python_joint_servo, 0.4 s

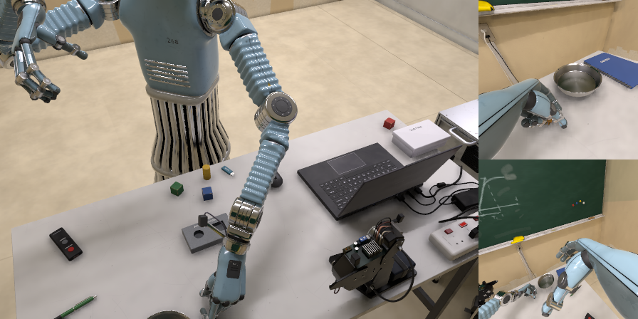R joints 69 45 -15 118 -112 85 -97, 511 13 519, -18 71 -68, 98 17 -7, 108, tips 16 23 126, 25 155 127, 7 155 127, -11 156 122, -28 156 103. L joints 39 50 -39 54 72 -33 37, 652 351 26, -4 -55 -83, -89 -36 28, 4, tips 17 -69 128, 16 -109 127, 6 -69 82, -9 -63 71, -20 -60 62. Torso joints 392. Camera 1076 596 940, -69 -25 -68, -34 94 0
right.servo_j([1.200, 0.782, -0.264, 2.059, -1.958, 1.487, -1.699])
right.gripper.move(0.108)
right.move_thumb(0.016, 0.023, 0.126)
right.move_index(0.025, 0.155, 0.127)
right.move_middle(0.007, 0.155, 0.127)
right.move_ring(-0.011, 0.156, 0.122)
right.move_little(-0.028, 0.156, 0.103)
left.servo_j([0.686, 0.865, -0.674, 0.942, 1.250, -0.569, 0.647])
left.gripper.move(0.004)
left.move_thumb(0.017, -0.069, 0.128)
left.move_index(0.016, -0.109, 0.127)
left.move_middle(0.006, -0.069, 0.082)
left.move_ring(-0.009, -0.063, 0.071)
left.move_little(-0.020, -0.060, 0.062)
torso.move(0.392)

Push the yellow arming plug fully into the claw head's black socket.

left.servo_j([0.692, 0.848, -0.672, 0.911, 1.262, -0.562, 0.619])
left.move_thumb(0.016, -0.069, 0.128)
left.move_middle(0.006, -0.070, 0.082)
left.move_little(-0.020, -0.061, 0.063)
